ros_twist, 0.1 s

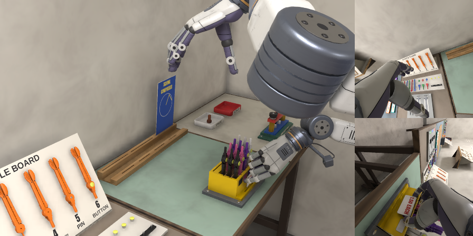R 390 -219 65, 66 -31 -68, 35 93 -9, 35, tips 15 11 125, 15 80 125, 7 43 72, -10 41 63, -21 39 58. L 523 20 432, 0 0 -100, -100 0 0, 96, tips 15 12 123, 21 -106 124, 4 -106 125, -13 -107 122, -28 -104 102. Base. Camera 444 787 643, 15 -91 -39, -98 -18 4

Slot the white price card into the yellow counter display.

right_twist: {linear: {x: 0.005, y: 0.000, z: -0.024}, angular: {x: -0.08, y: 0.04, z: 0.00}}
right_gripper: {position: 0.033}
right_thumb: {thumb_x: 0.000, thumb_y: 0.000, thumb_z: 0.000}
right_index: {index_x: 0.000, index_y: 0.000, index_z: 0.000}
right_middle: {middle_x: 0.000, middle_y: 0.000, middle_z: 0.000}
right_ring: {ring_x: 0.000, ring_y: 0.000, ring_z: 0.000}
right_little: {little_x: 0.000, little_y: 0.000, little_z: 0.000}
left_twist: {linear: {x: 0.000, y: 0.000, z: 0.000}, angular: {x: 0.00, y: 0.00, z: 0.00}}
left_gripper: {position: 0.096}
left_thumb: {thumb_x: 0.000, thumb_y: 0.000, thumb_z: 0.000}
left_index: {index_x: 0.000, index_y: 0.000, index_z: 0.000}
left_middle: {middle_x: 0.000, middle_y: 0.000, middle_z: 0.000}
left_ring: {ring_x: 0.000, ring_y: 0.000, ring_z: 0.000}
left_little: {little_x: 0.000, little_y: 0.000, little_z: 0.000}
cmd_vel: {linear: {x: 0.000, y: 0.000}, angular: {z: 0.00}}
